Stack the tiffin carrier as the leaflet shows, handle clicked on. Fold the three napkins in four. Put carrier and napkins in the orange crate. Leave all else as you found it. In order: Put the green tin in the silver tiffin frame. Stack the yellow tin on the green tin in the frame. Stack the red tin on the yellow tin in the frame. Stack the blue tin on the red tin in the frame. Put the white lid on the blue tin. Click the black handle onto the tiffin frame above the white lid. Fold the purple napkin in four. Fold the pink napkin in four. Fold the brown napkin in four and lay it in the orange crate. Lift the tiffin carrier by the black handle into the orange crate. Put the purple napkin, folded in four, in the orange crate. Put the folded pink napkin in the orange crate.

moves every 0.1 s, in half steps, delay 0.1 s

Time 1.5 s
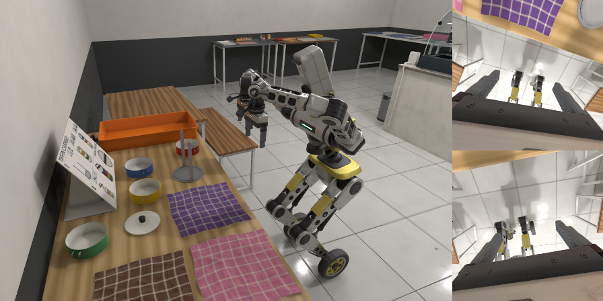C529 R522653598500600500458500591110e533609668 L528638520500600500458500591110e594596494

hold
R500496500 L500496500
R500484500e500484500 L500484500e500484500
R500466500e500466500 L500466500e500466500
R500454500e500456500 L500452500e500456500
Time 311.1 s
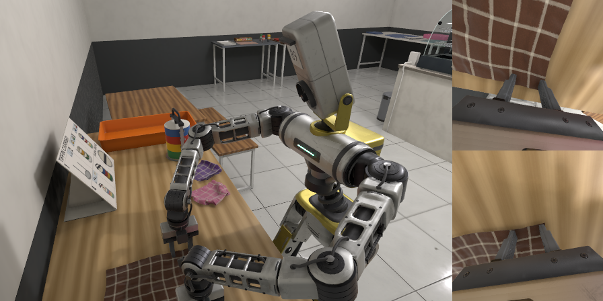C529 R462693420500600499593500536046e475619488 L483693363500600499593500536046e548621341

R550504519 L549502518e528496477
R550504519 L547502517
R546504520 L544502516
R539504515 L539502515
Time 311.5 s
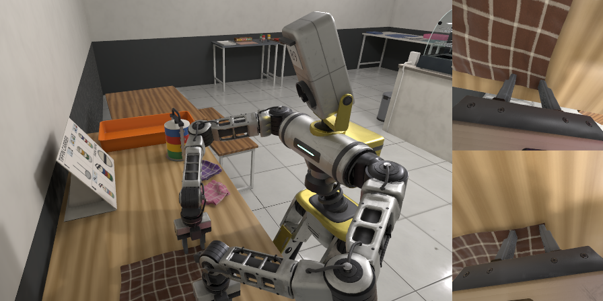C529 R472693423500600499593501536046e474617492 L493693367500600500593500536046e555620336

R530504512 L529502511
R521504509 L520502507
R513504506 L511502503
hold
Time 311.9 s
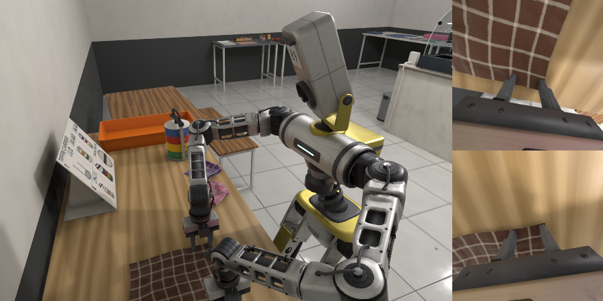C529 R478693425500600499593500536046e474617495 L499693369500600500593500536046e558620334

hold
L500502500
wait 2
R499496503 L500494500
R497486502 L496484498
R486476496 L485476495
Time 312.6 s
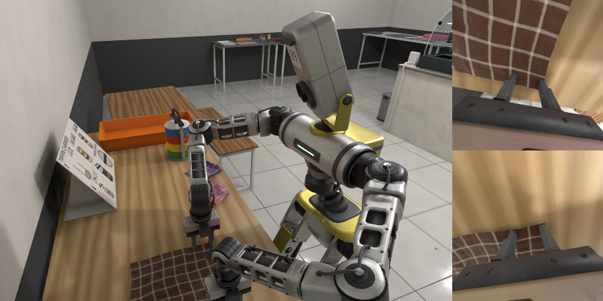C529 R478692426500600500593500536046e474617495 L499692369500600500593500536046e559620333

R474476492 L472476491
R455484487 L455484487
R441494486 L443492482
R435498484 L440498480
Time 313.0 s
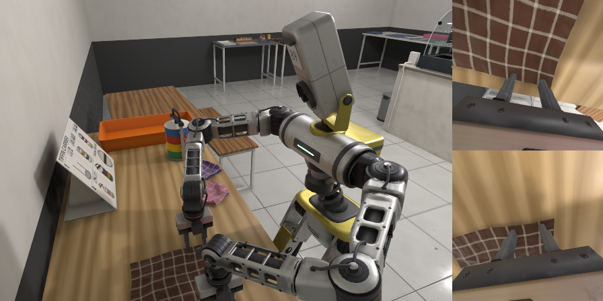C529 R471688424500600500593500536046e474615494 L492688367500600500593500536046e556618335

R437500483 L439500478
R444502484 L445502481
R455504487 L454506485
R466506490 L468508489
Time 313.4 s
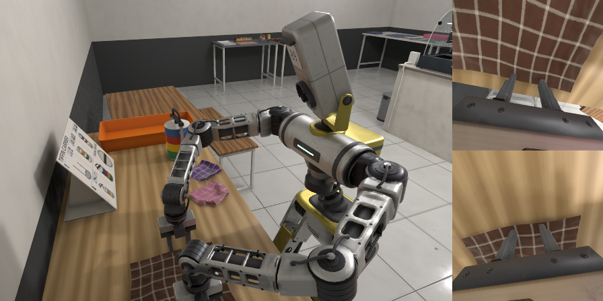C529 R458688420500600500593500536046e474616489 L480688363501600500593499536046e548619341

R477508492 L479508491
R488506495 L488504495
hold
hold
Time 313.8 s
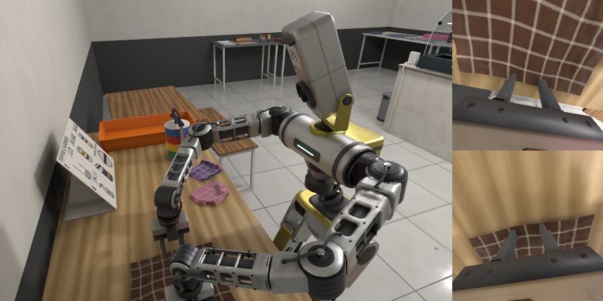C529 R454689419500600500593500536046e475617486 L476689361500600500593500536046e545620344

hold
R498506501 L499508498
R498514501 L499514498
R499518503 L499518498
R501516502 L500514500e499500503
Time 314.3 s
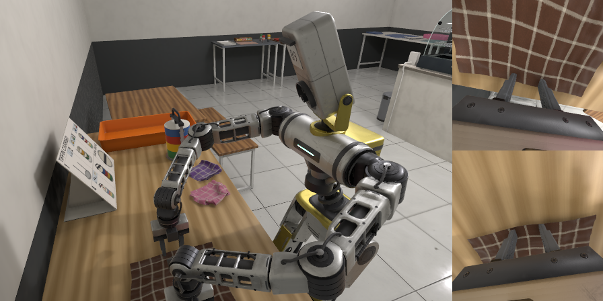C529 R454691419500600499593500536046e475617486 L476691361500600500593500536046e544621345

R500510500 L500510500
R499506498 L500506500
hold
L500504500
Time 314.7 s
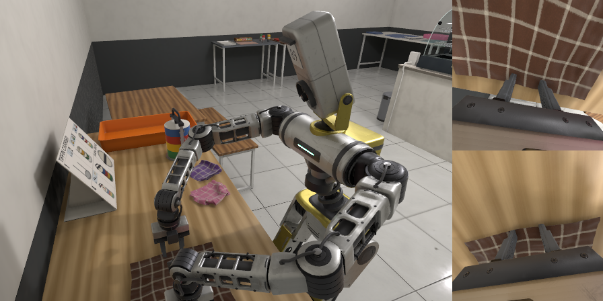C529 R454693419500600500593500536046e475618485 L476693361500600500593500536046e544621345

hold
hold
R500504500501500502490 L500504500500500500490
hold
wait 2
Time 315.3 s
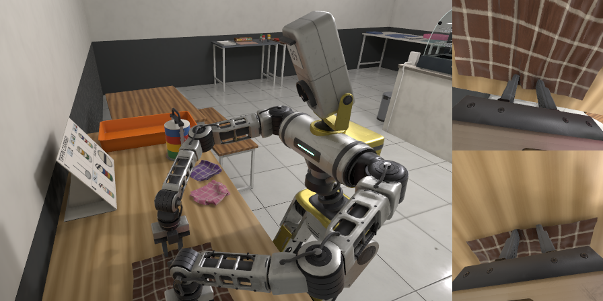C529 R454693419500600500593500536036e475618485 L476693361500600500593500536036e544621345

R498504501500500500490 L500504500502500499490
R498504501500500500490 L500504500502500499490
hold
hold
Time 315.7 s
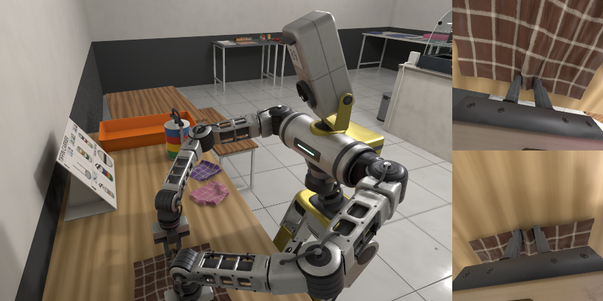C529 R454693419500600500593500536026e475618485 L476693361500600500593500536026e544621345

R498504501500500500492 L500504500500500500492
hold
L502504499
hold
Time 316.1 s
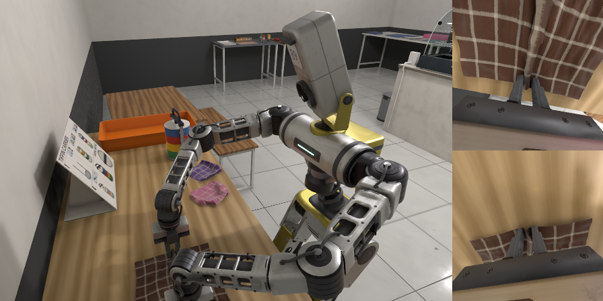C529 R454693419500600500593500536018e475618485 L475693361500600500593500536018e544621345

R500504500500500500491 L502504499499500498491
hold
hold
hold
R498504501500502500495 L500504500500500500495
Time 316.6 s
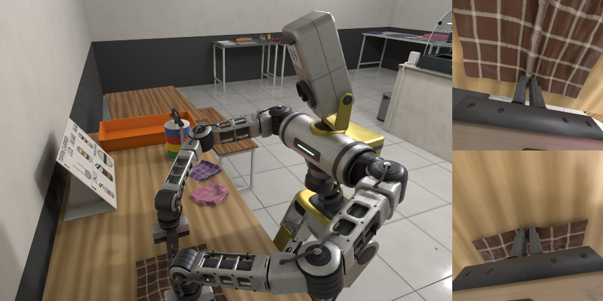C529 R454693419500600500593500536009e475618485 L476693361500600500593500536008e544621345

hold
hold
hold
R500504500
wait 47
R500498500 L500498500
R500490500 L500490500
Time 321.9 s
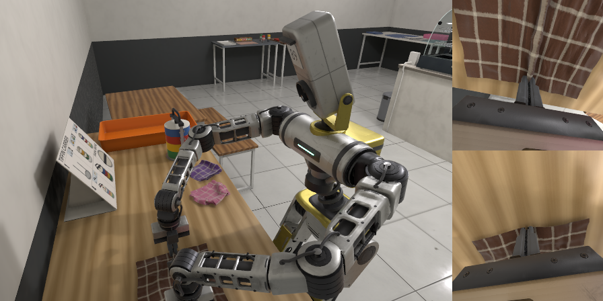C529 R454693419500600500593500536002e475618485 L476693361500600500593500536002e544621345

R500478500 L500478500
R500466500 L500468500
R503458501 L503460501500502500500
R505452501 L504454502
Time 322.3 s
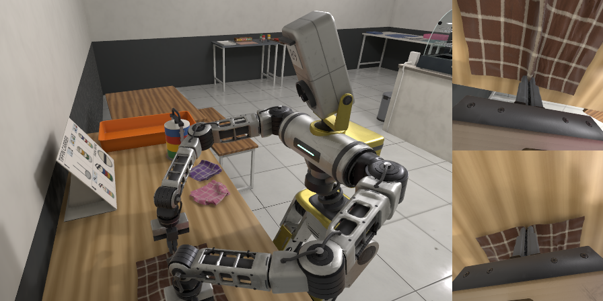C529 R454689419500600500593500535002e475616486 L476689361500600500593500536002e544619344

R512444505 L509448504
R514438508500502500500 L512442505
R518438511 L516440507e510464485
R521438509 L517440509
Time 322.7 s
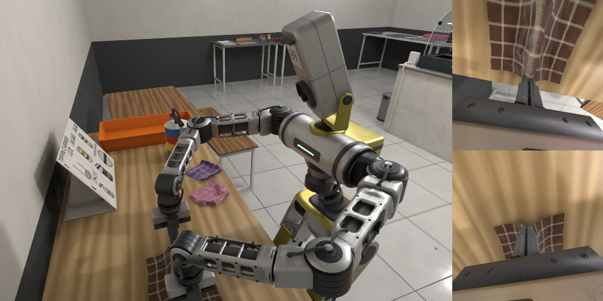C529 R456677420500600500594500535002e474610489 L477678362500600500594500535002e546614342

R525440511 L521442509
R531444514500502500500e500466523 L525444511500502500500
R540452521e500468523 L534450515
R547460521500502500500 L542456520502502499500
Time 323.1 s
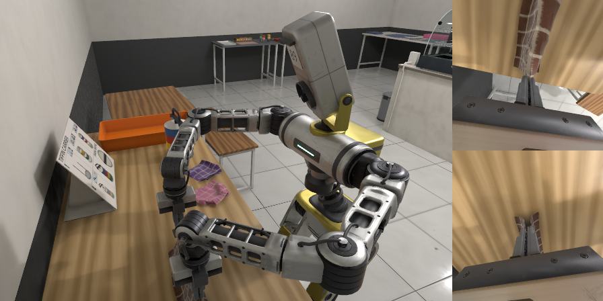C529 R461664423499600500594501534002e473604494 L482665364500600500594500534002e549607338

R553474524500502500500 L547468521502504499500
R557482527500504500500 L551478524
R560488528 L554486526499502498500
R562490527502502499500 L557488527499504498500
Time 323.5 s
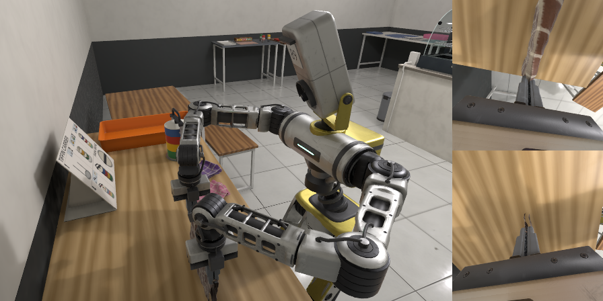C529 R473658428499600499595501532002e473600500 L491658368500600500595500532002e555604334

R562492527502504499500 L557490527
R560494528 L557492527500502500500
R561496529499502498500 L557494527500502500500
R562498527499502498500 L557496527502504499500
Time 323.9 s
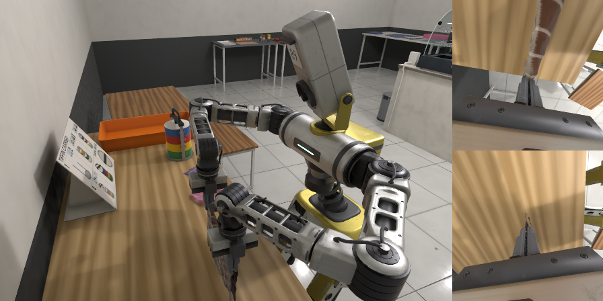C529 R485656434499600500595501530002e474599505 L504656374500600499595500531002e561604331

R562498527e503492510 L557498527
R559500526502502499500e502490508 L556500525e520494491
R553502524 L551500524500502500500
R548502523500502500500 L544502521
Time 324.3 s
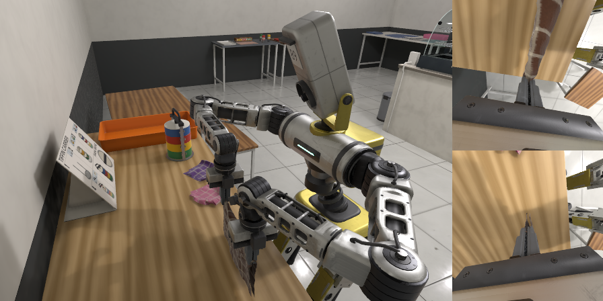C529 R498655440499600499596501529002e474598508 L516655380500600500596500529002e566603328

R541500518500502500500 L538502517
R533500513 L531502514
R524502509 L522500510499502498500
R518502508 L516500507
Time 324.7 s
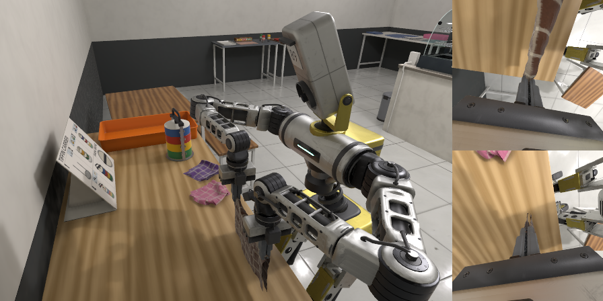C529 R506656444499600500596501528002e475597508 L523655383500600500596500528002e569603327

L507500505
hold
hold
L500500500
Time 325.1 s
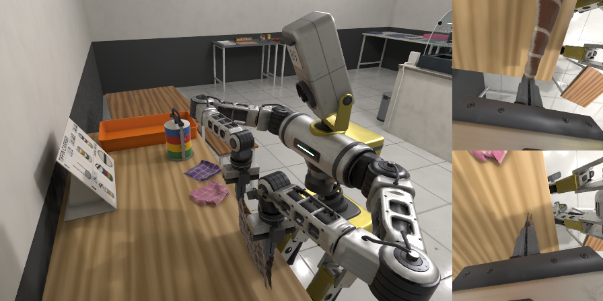C529 R510656445499600500596501528002e475597508 L526655385500600499596500527002e569603327

hold
hold
hold
hold
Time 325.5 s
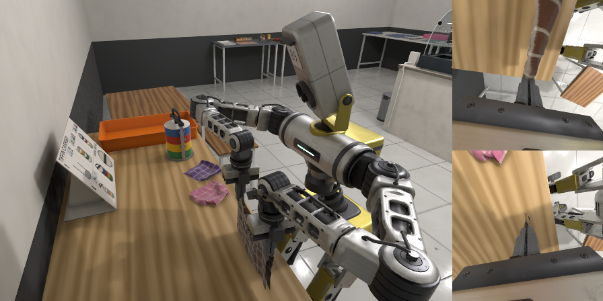C529 R510656445499600500596501528002e475597508 L526655385500600500596500527002e569603327

R497504499501502497500 L497506499502500499500
R492510498 L492512498502500496500
R486518496501500495500 L486518496501500495500
R482524497500500493500 L481522495501500495500
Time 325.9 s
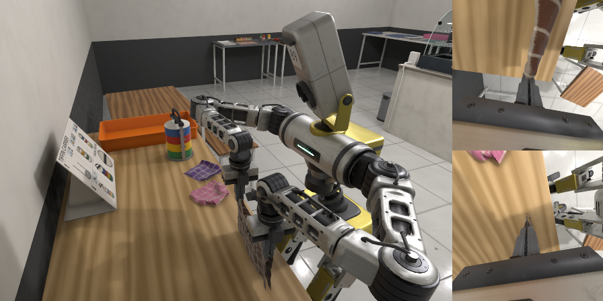C529 R509657445501600500596499527002e474598508 L525656385501600500596498528002e569604327

R476530495502500492500 L477528492502500492500
R471532494504500491500 L473534493503500489500
R469534490503500489500 L470536492503500489500
R469534490504500486500 L470534492505500488500
